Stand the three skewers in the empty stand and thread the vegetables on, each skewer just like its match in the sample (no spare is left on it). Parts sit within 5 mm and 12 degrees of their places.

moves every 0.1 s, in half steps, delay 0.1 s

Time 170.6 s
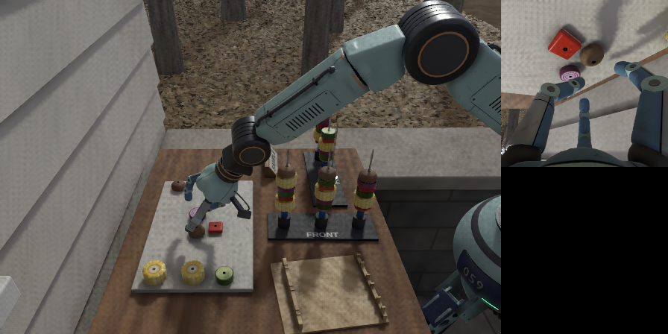C535 R466651421451585519415459467051t500492647i548528647m467519647e567547398

R501526503
R500534500
R500534500
R500528500
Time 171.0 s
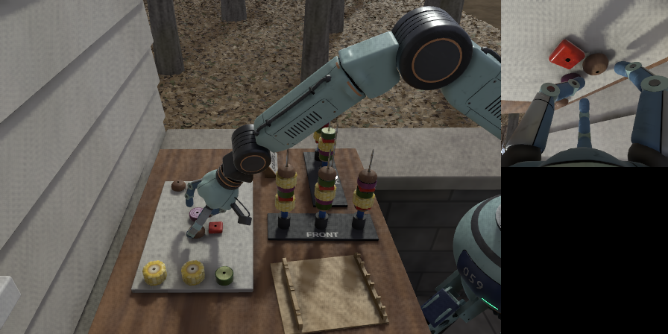C535 R466657421451585519415459467051t500492647i548528647m467519647e565550399

R500518500
R500508500
hold
hold
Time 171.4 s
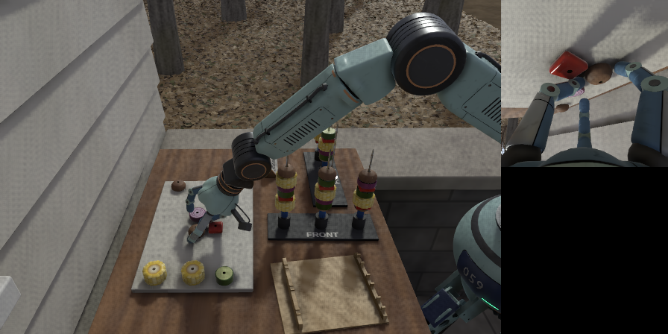C535 R466660421451585519415458467051t500492647i548528647m467519647e564551399

Ri494496500
hold
Ri495497500
hold
Rt500499499
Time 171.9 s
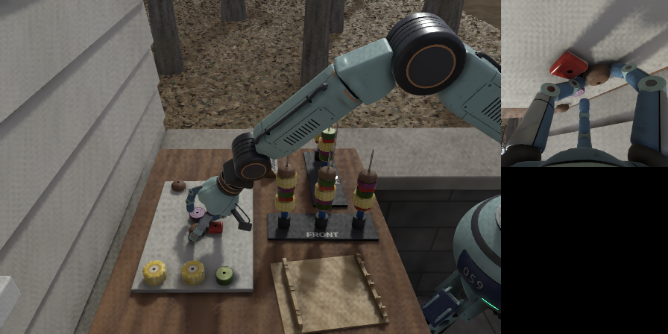C535 R466660421451585519415459467047t500492647i543525647m467519647e564551399

hold
hold
hold
Rt500500501
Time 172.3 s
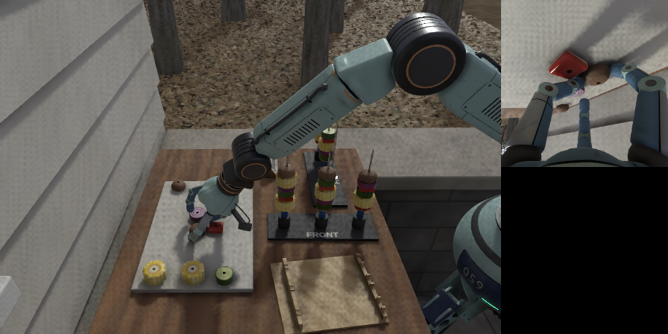C535 R466660421451585519415459467048t500492646i543525647m467519647e564551399

hold
hold
hold
R500478500
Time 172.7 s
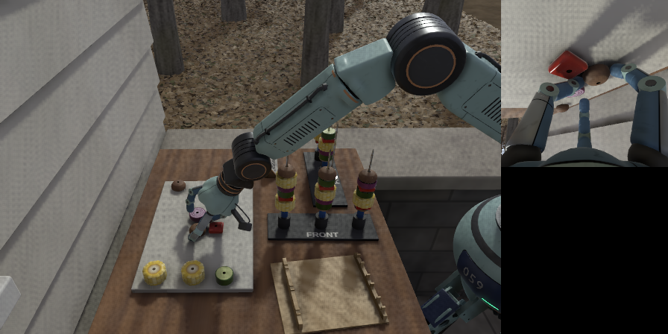C535 R466660421451585519415459467048t500491647i543525647m467519647e564551399

R503452499
R514426502
R528410505
R546402508
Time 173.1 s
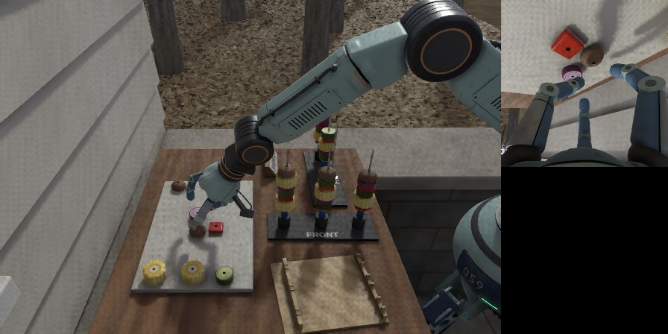C535 R468648421451585519415458467047t500492647i543524647m467519647e568545399

R560400510
R572408518
R579416529501500498500
R585428542
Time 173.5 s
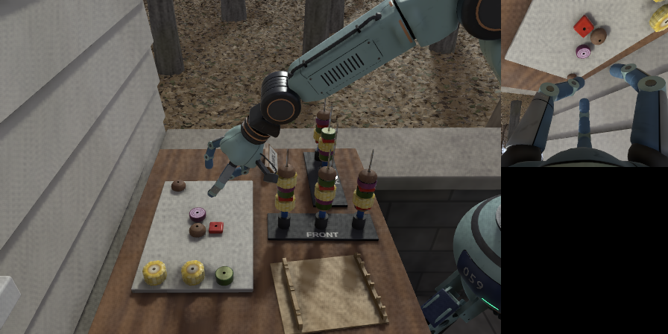C535 R484625426451585519415458467047t500492647i543524647m467519647e588526398

R588440553501500498500
R591448562
R592452567
R591458571503500499500
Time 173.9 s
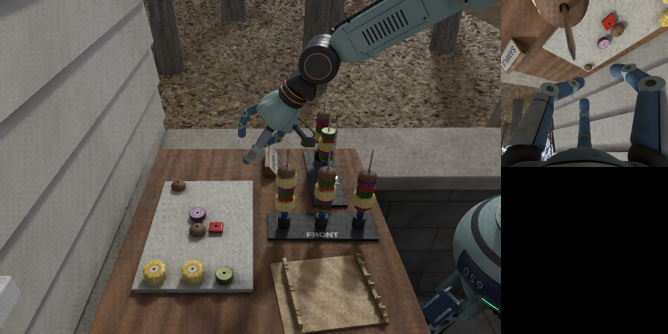C535 R503612438451585519415458467047t500492647i543524647m467519647e605516398

R588464574
R589468576
R589470578
R589472578501500496500
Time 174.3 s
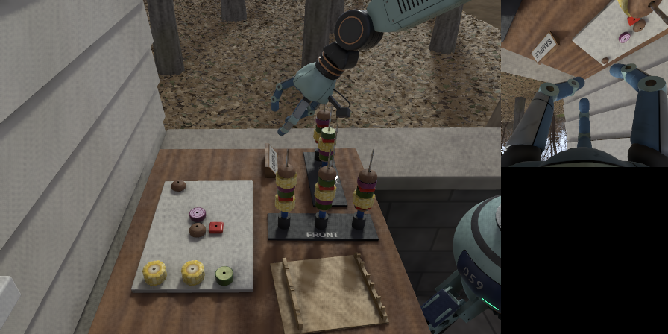C535 R523605454451585520415458467047t500492647i543524647m467519647e617512397

R589472578
R589476576
R583478575503502499500
R570486564
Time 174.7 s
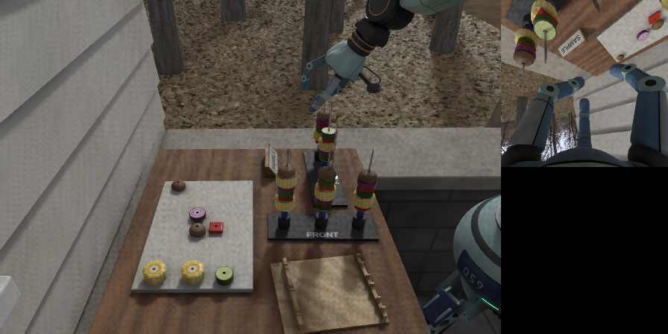C535 R539600469451585520415459466047t500492647i543524647m467519647e622511396

R554494548
R533504529
R516510516
R506510506
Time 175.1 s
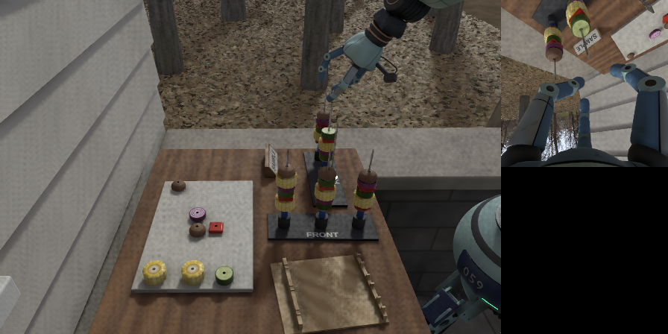C535 R549599478451585520415459467047t500492647i543524647m467519647e623511397

hold
R500500500
hold
R496500501
R478510497
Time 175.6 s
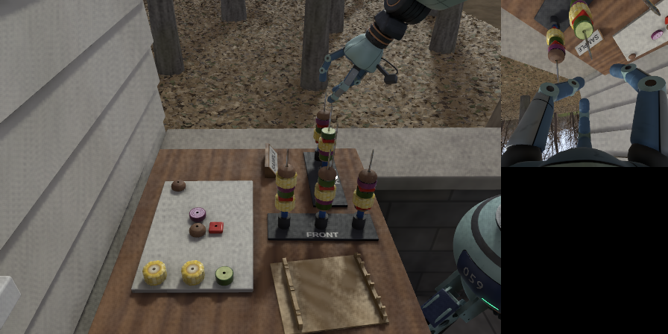C535 R550600478452585521415460467047t500492647i543524647m467519647e622511398

R456520494
R425534491
R401544488
R391548487
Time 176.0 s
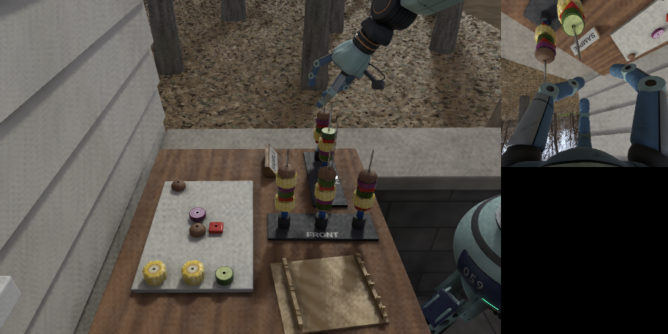C535 R538605477452585521415460467047t500492647i543524647m467519647e615513404

R388550484
R388550484497500501500
R386550483
R385550485499500504500
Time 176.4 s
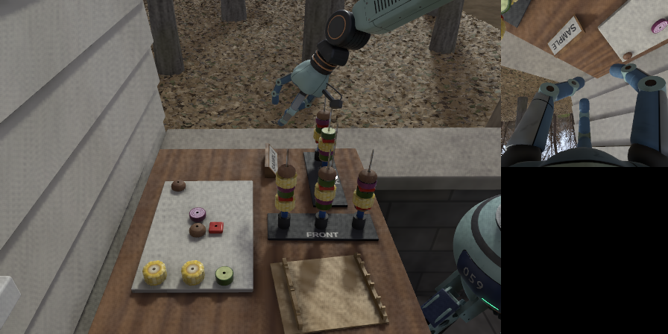C535 R517615474453586520414460467047t500492647i543524647m467519647e603518410

R385550485
R385550485
R385550485497498501500
R385552487
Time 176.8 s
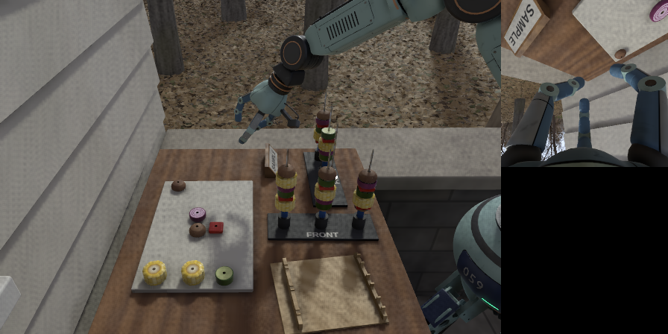C535 R489627470452586520415460467047t500492647i543524647m467519647e582534417

R386552489
R387552487
R390552489
R401554490
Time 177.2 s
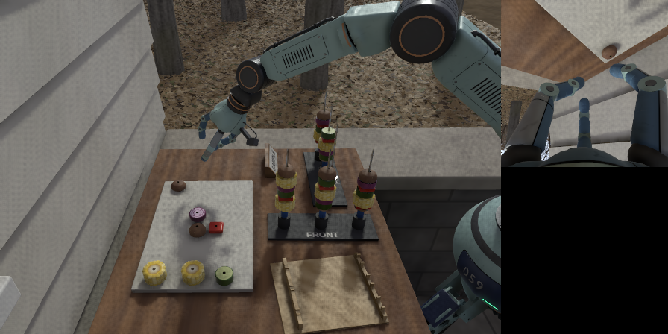C535 R468637468452586518415459467047t500492647i543524647m467519647e570549420

R416554493
R445548495
R471536497
R489518501
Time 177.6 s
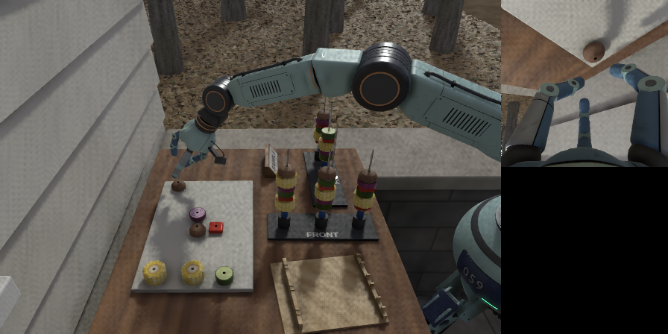C535 R449649465452586518415459467047t500492647i543524647m467519647e558573423

hold
hold
hold
hold
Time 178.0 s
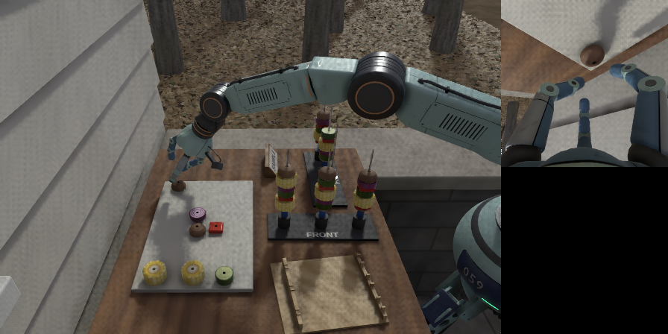C535 R449651465451585519415459467047t500492647i543524647m467519647e557574423

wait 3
R499500502i504503500
Ri505503500
Ri505503500
hold
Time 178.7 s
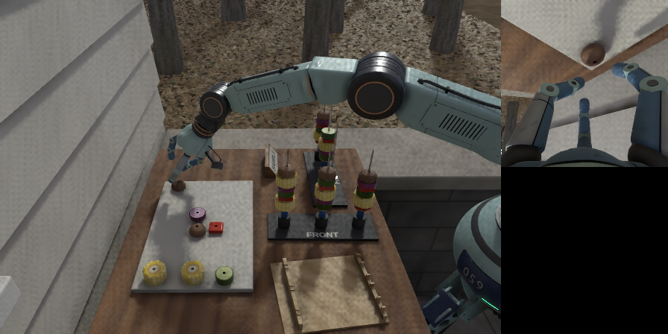C535 R448651466451585519415459467050t500492647i546527647m467519647e557574423

Ri502501500
hold
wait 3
R500512500
R500524500
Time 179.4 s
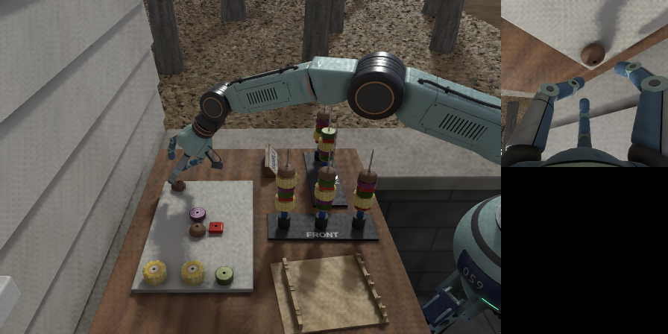C535 R448651466451585519415459467052t500492647i548528647m467519647e557574423

R500534500
R500536500
R500528500
R501518498
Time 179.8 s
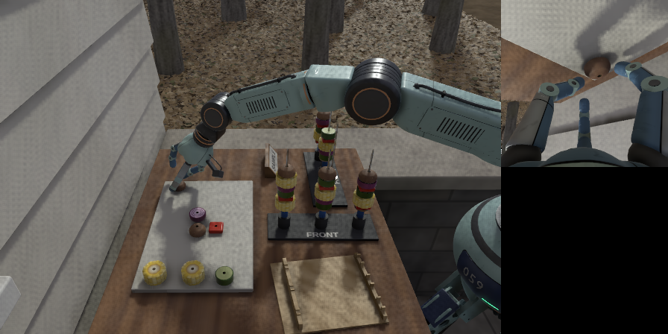C535 R449659466451585519415459467052t500492647i548528647m467519647e556578424

hold
R500504500
hold
hold
Ri494496500
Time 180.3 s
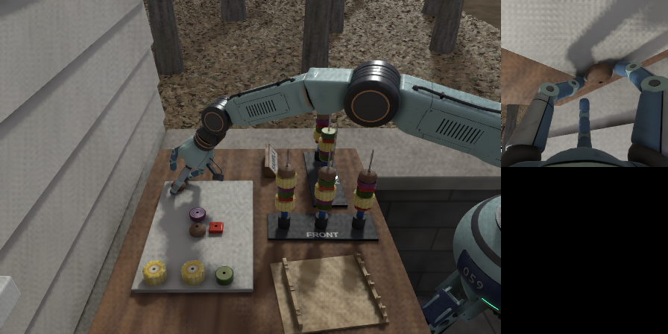C535 R449660466451585519415459467052t500492647i548528647m467519647e556579424

hold
Ri494496500
Ri494496500
Ri494497500
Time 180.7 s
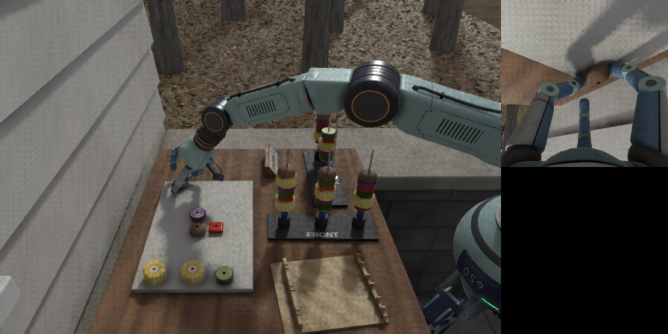C535 R449660466451585519415459467047t500492647i542524647m467519647e556579424

Ri494497500
Rt500501499i494497499
Rt500502499i494496499
Rt500503499
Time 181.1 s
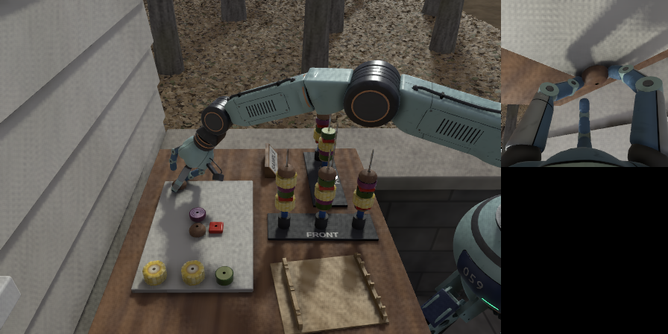C535 R449660466451585519415459467045t500491647i539523647m467519647e556579424

hold
Rt500503499
Rt500503499
R500496500
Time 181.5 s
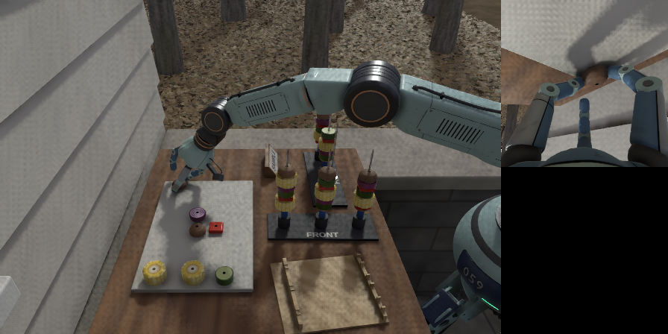C535 R449660466451585519415459467044t500492647i539523647m467519647e556579424

R500478500
R502458501
R512440502
R527432502
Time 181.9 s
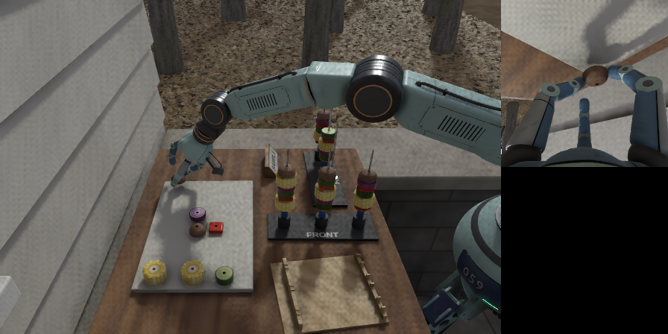C535 R449652466451585519415459467044t500492647i539523647m467519647e558573423

R553424506
R577424508
R593430510
R599436512
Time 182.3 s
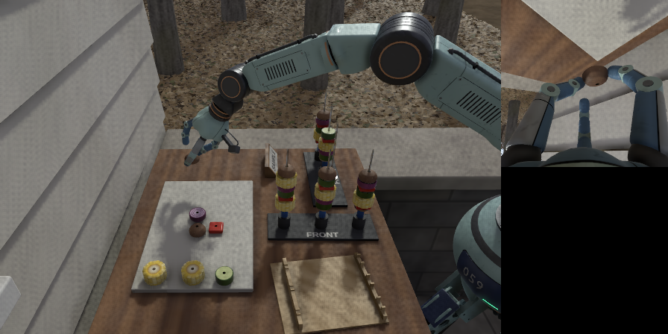C535 R464636468451585519415458467044t500492647i539523647m467519647e569550421

R603442512501502498500
R605446512
R607448513501500498500
R609450513
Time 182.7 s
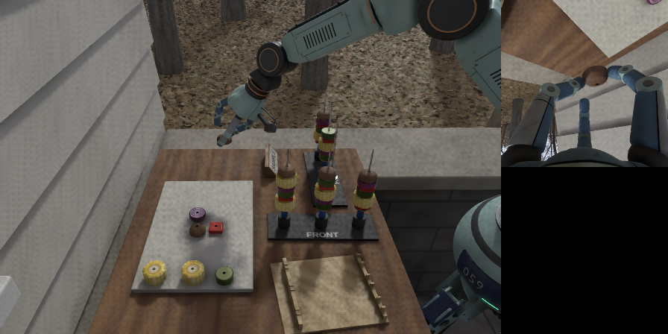C535 R484625470451585520415458467044t500492647i539523647m467519647e580535418

R609452513
R607452513501500498500
R607454513
R611454514501500496500
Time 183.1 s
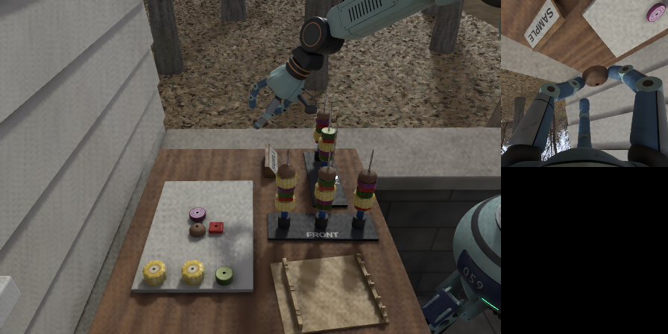C535 R508614473451585520415458467044t500492647i539523647m467519647e597522412

R611456514
R609458513
R607458515501500498500
R601462513
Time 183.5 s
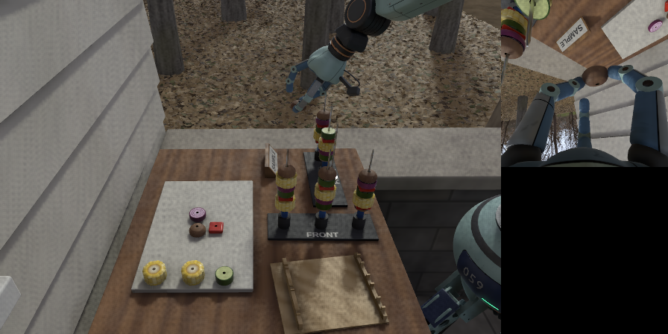C535 R534603476451585521415459467044t500492647i539523647m467519647e616513403

R585470510
R564482510
R540496506
R520506504
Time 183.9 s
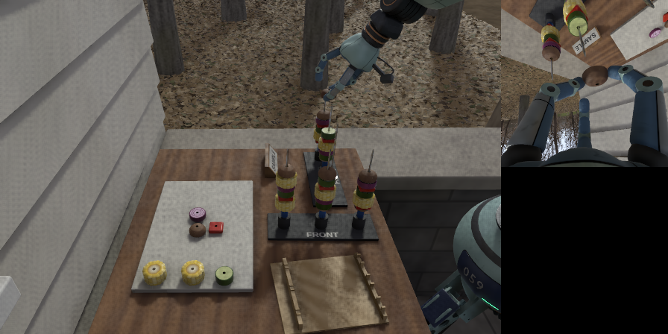C535 R548599478451585521415459466044t500492647i539523647m467519647e622511398

R508506502
hold
hold
R500500500
R500502500
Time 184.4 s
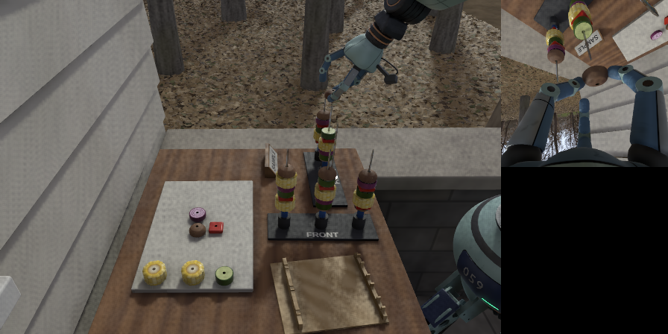C535 R550600478452585521415460467044t500492647i539523647m467519647e623511397

R500510500
R503518499
R503524499
R502526501
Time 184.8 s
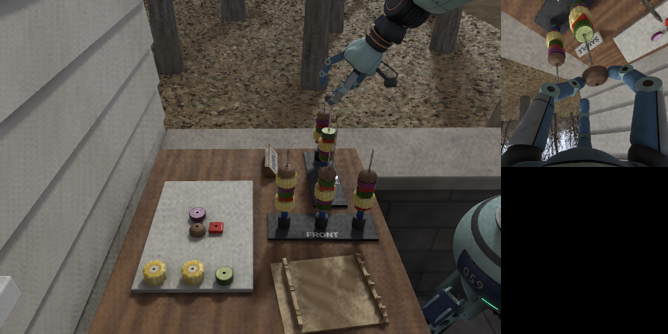C535 R550603478452585521415460467044t500492647i539523647m467519647e622511398

R500522500
R498514499
R500508500
hold
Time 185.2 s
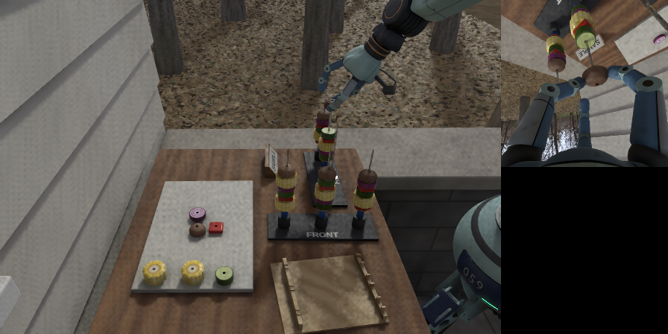C535 R550607478452585521415460467044t500492647i539523647m467519647e621511400

hold
hold
R500520500
R500542500
R499560502
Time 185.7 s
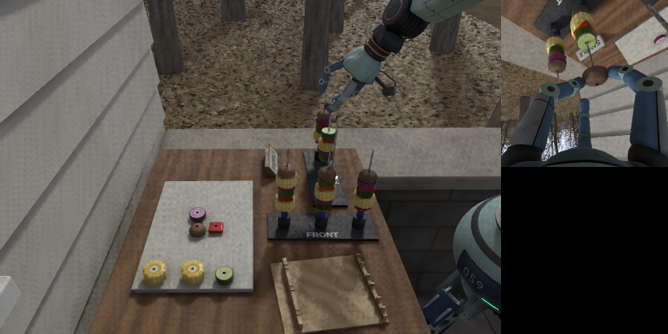C535 R550610478452585521415460467044t500492647i539523647m467519647e619512402

R501566503
R501552503
R502534501
R501516498
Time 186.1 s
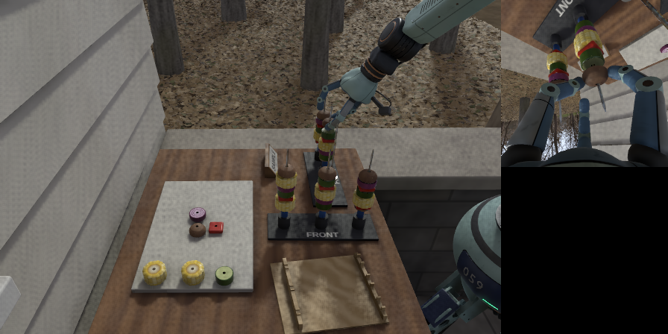C535 R550621478452585520415460467044t500492647i539523647m467519647e616513406

hold
R500500500
hold
Rt500499500i506503501
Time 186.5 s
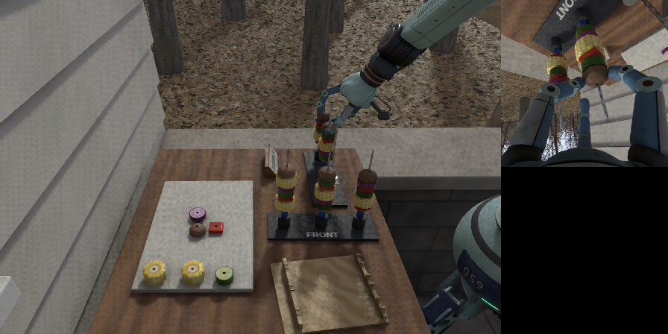C535 R551623478452585521415460467044t500492647i539523647m467519647e615513407

Ri506503500
Rt500499499i506504500
Ri506504500
Ri506503500
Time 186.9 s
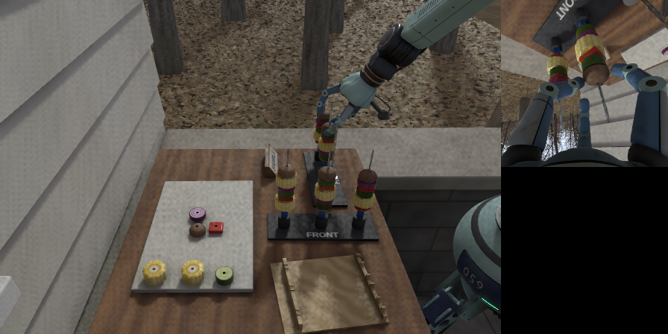C535 R551623478452585521415460467049t500492646i545526647m467519647e615513407

Rt500500501i506503500
Ri506503500
Ri506503500
Rt500501500
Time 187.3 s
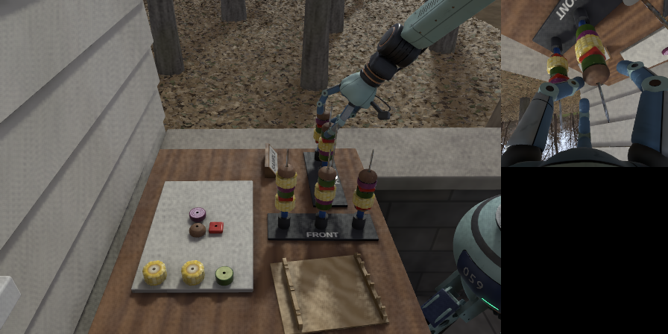C535 R551623478452585521415460467055t500491647i552530647m467519647e615513407

hold
hold
R521498494
R540494487
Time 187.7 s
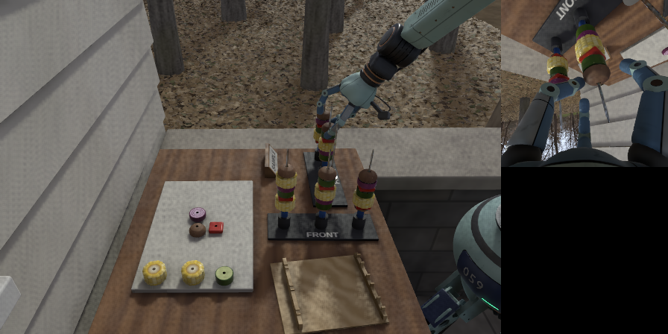C535 R551623478452585521415460467056t500492647i555532647m467519647e615513407

R542482486
R533472487
R511448493
R487428494
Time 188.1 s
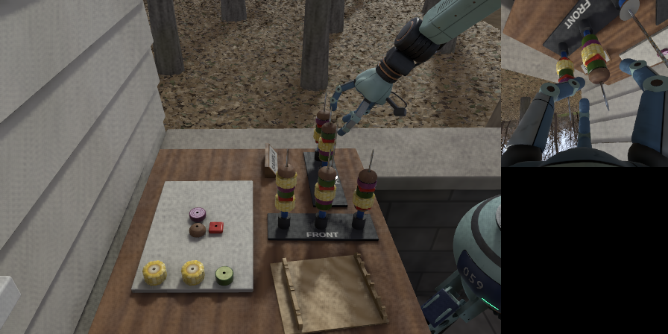C535 R559618475452585521415460467056t500492647i555532647m467519647e620511401

R468426488501496498500
R453436475500492500500
R432450456500490500500
R415460438500488500500
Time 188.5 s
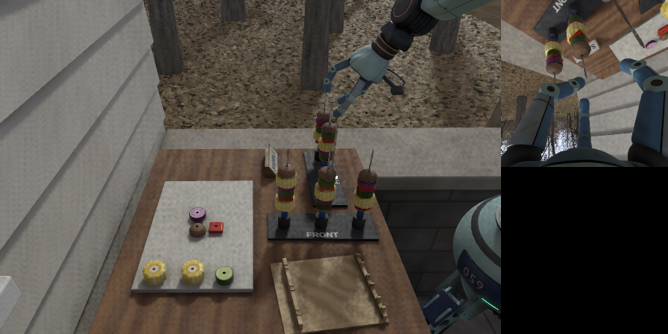C535 R549602470451585519416460462056t500492647i555532647m467519647e625510394

R406474426497484501500
R405484422497482501500
R406494420497480501500
R405504416497480501500
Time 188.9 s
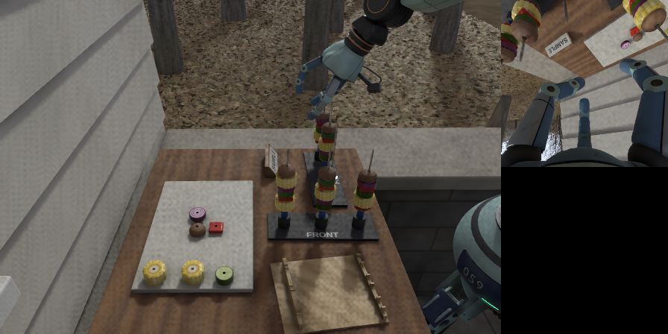C535 R531598455450586513420460454056t500492647i555532647m467519647e624510394

R407516416497480501500
R409526417497478501500
R412536420497478501500
R414546420497478501500
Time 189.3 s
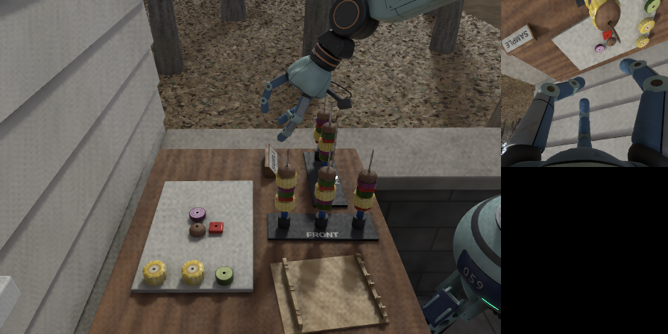C535 R508603435449586503429460442056t500492647i555532647m467519647e612513397

R415556423497478501500
R421562425497478501500
R423568425497478501500
R425572430497480503500
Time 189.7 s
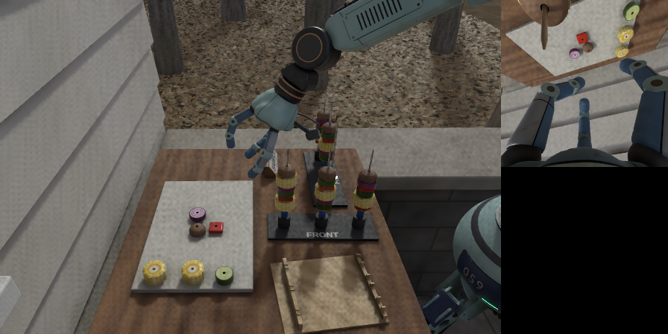C535 R491615418449586494439460431056t500492647i555532647m467519647e597520399

R427578431497480503500
R429582432497482501500
R429582432499484502500
R431582434499484502500
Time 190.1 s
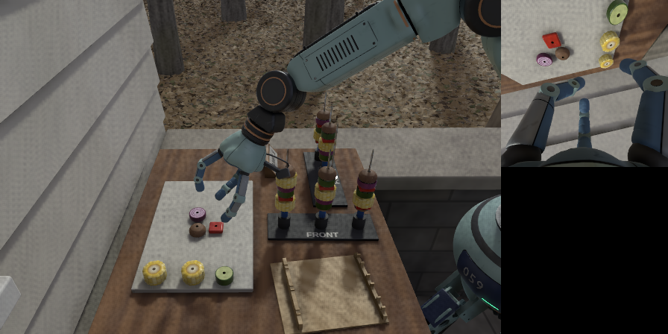C535 R476632402450585487449458424056t500492647i555532647m467519647e580532398

R437578440497488501500
R447572450497492501500
R465560466
R481544481
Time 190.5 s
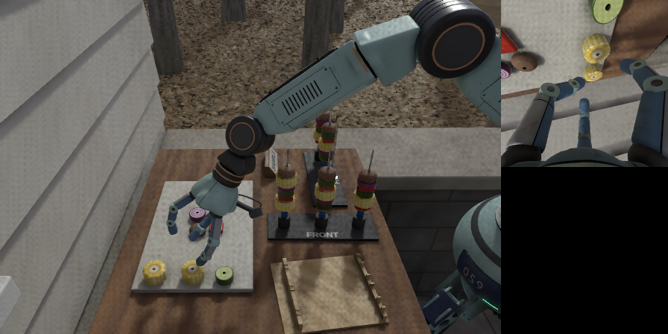C535 R465646391451585483454458422056t500492647i555532647m467519647e570543396

R492522493
R498508499
hold
hold
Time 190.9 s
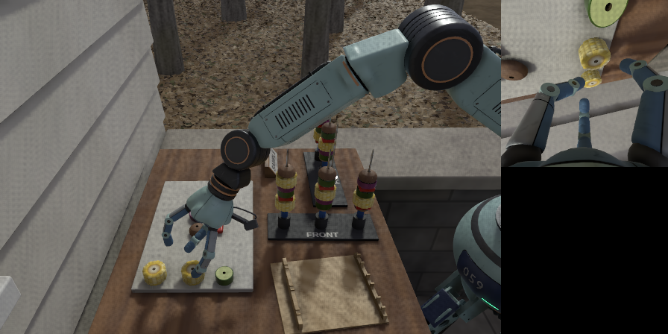C535 R464650390450585482455457422056t500492647i555532647m467519647e567547395

R499512502
R499524502
R500532500
R500534500
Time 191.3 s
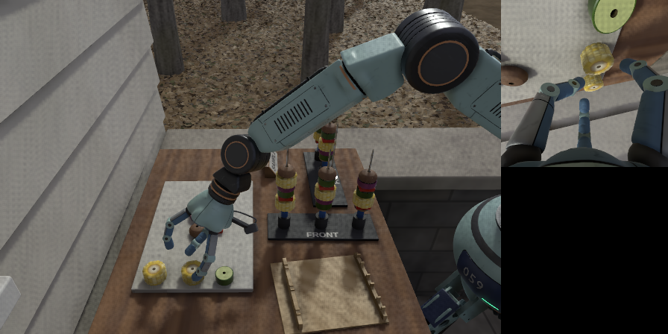C535 R463653390450585482455457422056t500492647i555532647m467519647e566549395

R500530500
R500520500
hold
hold
